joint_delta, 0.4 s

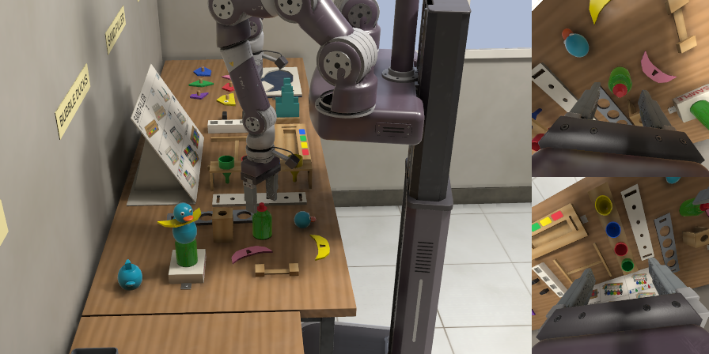R joints -14 15 34 119 0 12 14, 328 -124 252, 0 0 -100, 0 100 0, 94. L joints -18 43 45 112 0 -19 -13, 260 126 102, -1 0 -100, 50 86 0, 68. Torso joints 861. Base. Camera 2 1541 963, 15 -86 -48, -99 -16 -1

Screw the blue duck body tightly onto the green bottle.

R499500500500500500501500 L549363447601500588529500 B500500500
